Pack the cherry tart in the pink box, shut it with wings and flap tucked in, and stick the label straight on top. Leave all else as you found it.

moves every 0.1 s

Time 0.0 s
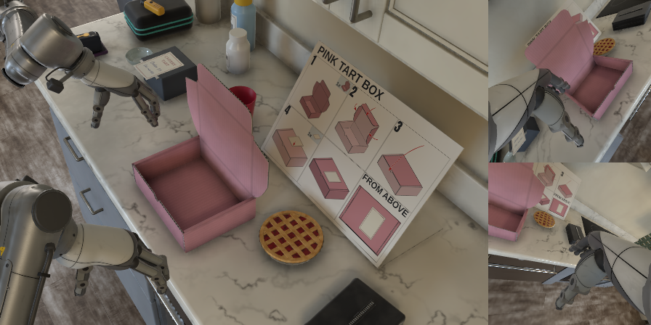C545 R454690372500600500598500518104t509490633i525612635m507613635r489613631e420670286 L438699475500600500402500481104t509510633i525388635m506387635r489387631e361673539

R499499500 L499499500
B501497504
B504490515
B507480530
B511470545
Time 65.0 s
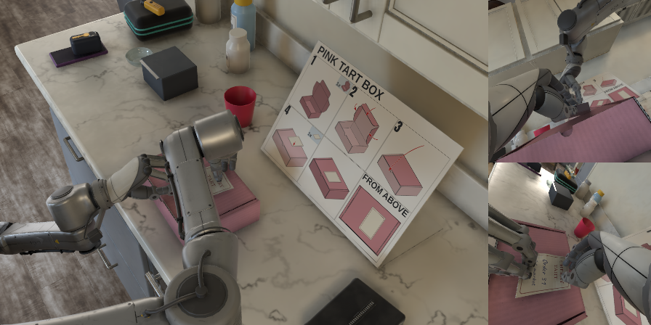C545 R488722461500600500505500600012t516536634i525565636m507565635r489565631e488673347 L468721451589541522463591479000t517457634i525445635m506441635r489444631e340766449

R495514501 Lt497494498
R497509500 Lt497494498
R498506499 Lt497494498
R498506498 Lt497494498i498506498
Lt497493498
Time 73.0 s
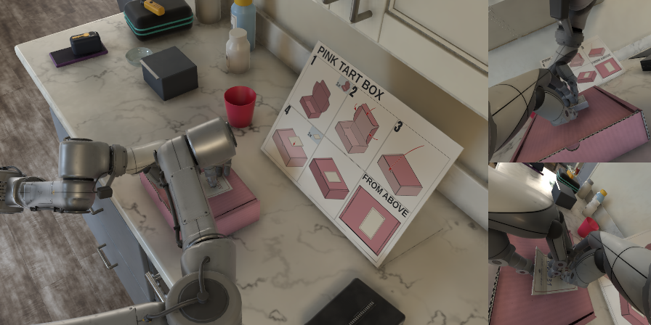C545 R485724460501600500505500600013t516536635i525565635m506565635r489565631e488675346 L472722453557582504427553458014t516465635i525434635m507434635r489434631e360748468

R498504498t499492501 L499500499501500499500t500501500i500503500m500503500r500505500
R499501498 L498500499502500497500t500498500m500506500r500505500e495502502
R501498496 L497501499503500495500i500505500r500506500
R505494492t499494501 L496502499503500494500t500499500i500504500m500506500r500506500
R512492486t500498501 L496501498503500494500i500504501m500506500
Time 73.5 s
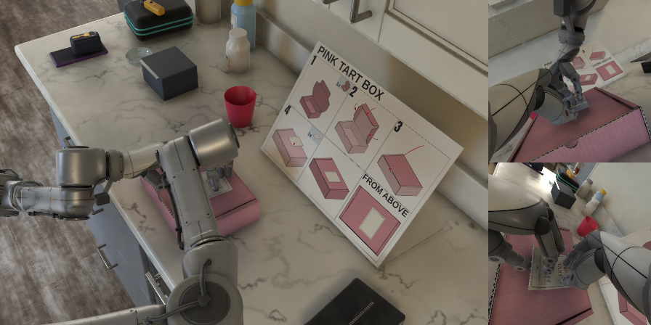C545 R487723458500600500505500600020t515529635i525565635m506565635r489565631e489675345 L472722453563577507431560460007t516464635i525440635m507441636r489442632e357750467

R521493478t501505499e504494481 Li500505500m500505500r500504500
R527497474t501507499e504495478 L498500499t500497499i500501499m500501499r500503500e497501500
R527501475 Lt501493498i499502498m500500499r500503500
R520505481 Lt501489497i499503498m500501499
R511504490 Lt501490497i499504499
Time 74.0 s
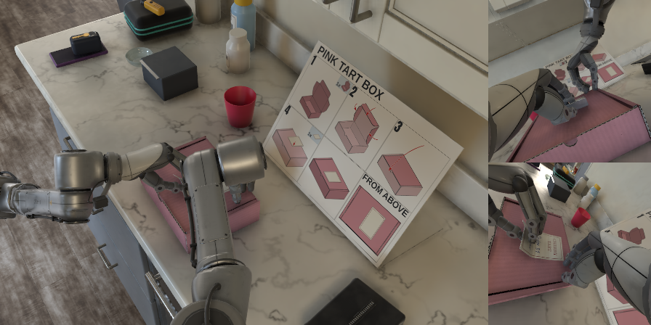C545 R499723447500600500505500600013t516536635i525565635m506565635r489565631e490673334 L471722453564576508432562461000t517458633i524444634m507444635r489447632e355751467

R503505495 Lt500493498m499503499
R499504499 Lt500493498i499504499m499504498r500501500
R499503499 Lt500493498
Lt500492498
R499503500 Lt500492497m500504498r500501499
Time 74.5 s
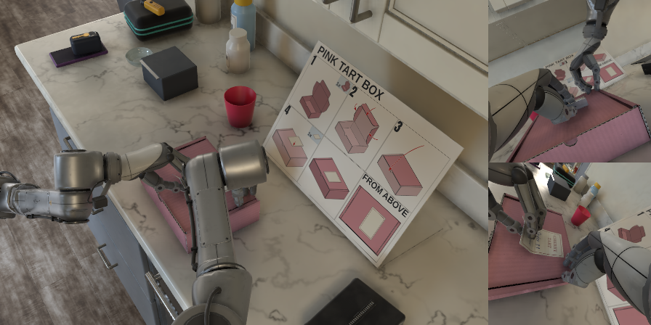C545 R499724446500600500505500600012t516537634i525565635m506565635r489565631e490674333 L471722452564576508432562461000t517458633i524445635m506444635r488447632e355751467

Rt500499500 Lt500492497i500504498r500502499
Lt500492497m500505498r500503499
Lt500493498r500502499
Lt500493498
L500498500t500493498
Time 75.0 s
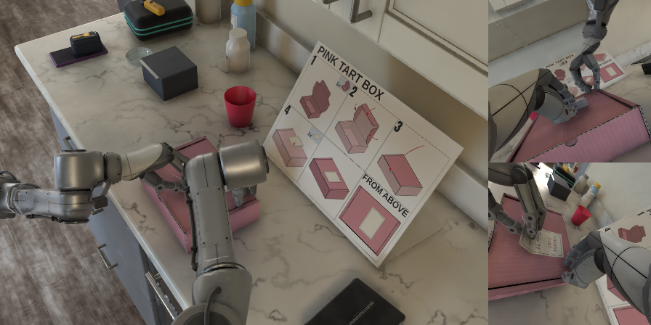C545 R499724446500600500505500600012t516537634i525565635m506565635r489565631e490674333 L471722452564576508432562461000t517458633i525445634m506444635r488448631e355751467

Rm501499500 L501496501500500499500t500492498
L501494501t499492498
L501494501501500499500t499492498
L501494501t499492497i499505498
Rt500499500 L501494501t499492497
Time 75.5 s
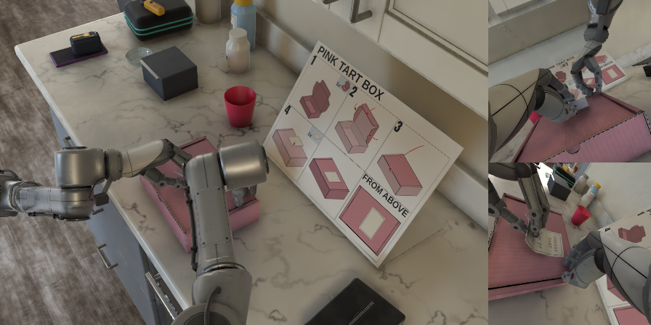C545 R499724446500600500505500600011t516537634i525565635m507564635r489565631e490674333 L472720453565575508432563461000t517457634i525445634m506444635r488449631e357750467

L501494501500500499500t499492497
Rt500498501 L501494501t499492497
Rm499501500 L501494501501500499500t499492497
Rt500501500i500499500m499500500 L501494500501500499500t499492497
Rt500499500i500500501 L501495501t499492497
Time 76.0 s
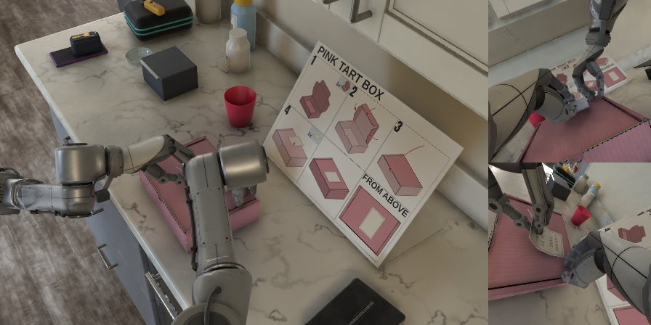C545 R499724446500600500505500600011t516537634i525564635m506565635r489565631e490674333 L473717453566574509433564462000t517457633i525445634m506445635r488449631e358749468

L501495501500500499500t499492497
Ri500501500 Lt499492497
L500498500t499492498
L500497500t499492498
Rm500501500 L500495500t499492498
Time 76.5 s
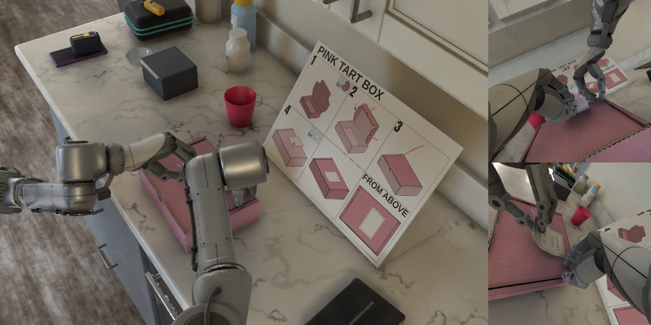C545 R499724446500600500505500600011t516537634i525564635m506564635r489565631e490674333 L474715454567574509434564462000t517457634i525445634m506445635r488449631e359748468

Rt500499501 L501494501t499492497
L501494501t499492497
L501494501t499492497
L500494501t499492497
L501494501t499492497
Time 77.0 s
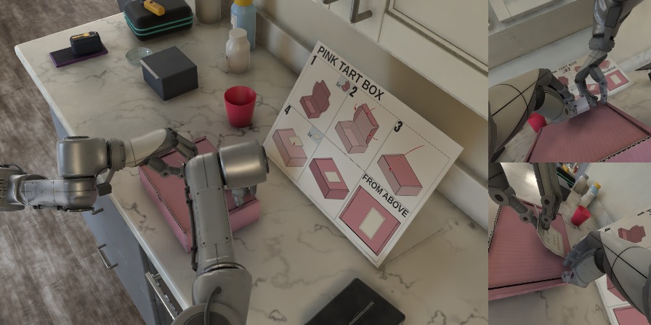C545 R499724446500600500505500600012t516537634i525565635m506565635r489565631e490674333 L475713454567574509434565462000t517457633i525445634m506445635r488449631e361746469

L501494501t499492497
L501494500t499492497
L500494500t499492497
Rt500498500 L500494501t499492497
L501494501t499492497
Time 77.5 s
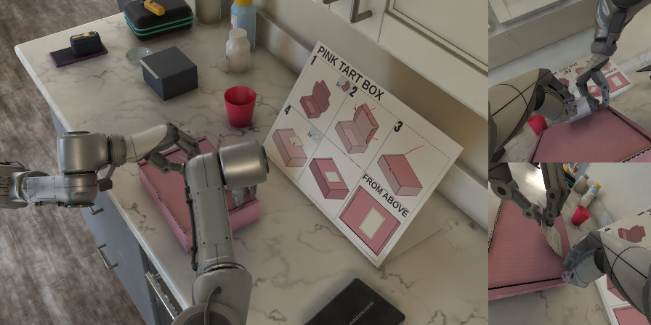C545 R499724446500600500505500600012t516537634i525565635m506565635r489565631e490674333 L476710455567574509434565462000t517458633i525445634m506445635r488449631e363745469

L501495501t499492498
L501495501t499492498
L501494501t499492498
Rt500498501 L501494500t499492497
L500496500t499492497
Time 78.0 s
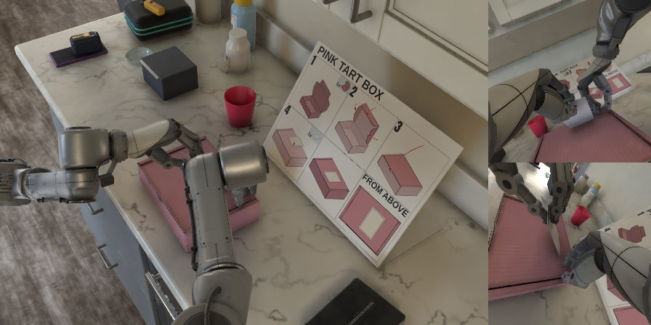C545 R499724446500600500505500600012t516537634i525565635m506565635r489565631e490674333 L477707455567574509434564462000t517458634i525445634m506445635r488449631e365743470

Lt498492497
Lt498492497
Lt498492497
Lt498492497
R499498499 L498499499501498498500t498492497
R499492500 L497499498503496496500t498492497
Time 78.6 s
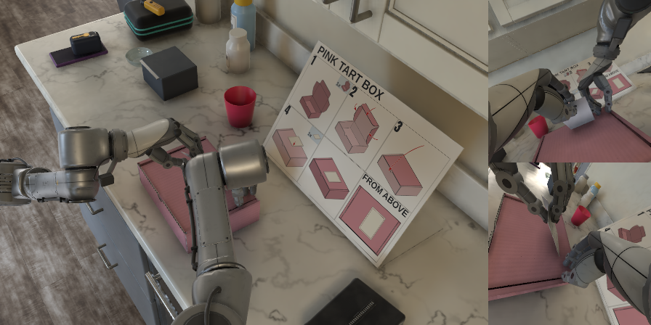C545 R499724446500600500505500600012t516537634i525565635m506565635r489565631e490674333 L476707455567573510435565462000t517458633i525445634m506445635r488449631e365743469

R498483501 L495500495505495492500t498492497
R497477503t500501500 L493500494506494490500t498492497e491515487
R495476506 L491503494507495488500t498492498e485518487
R495479511 L491506494508497487500t498492498e479520488
R495482514 L491509495509499486500t498492497e476522487
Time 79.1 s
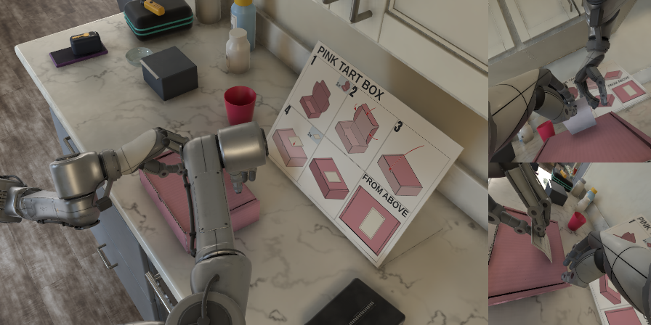C545 R499714449500600500505500600013t516536635i525565635m506565635r489565631e490669336 L474708453578558523451580465000t517458634i525445634m506445635r488449631e359751463

R494483514 L491509495509500486500t498492497
R495485511 L492508496507501488500t498492497
R495488508 L494505496505501491500t498492497
R497493504 L496503497503501495500t498492497
Lt498492497
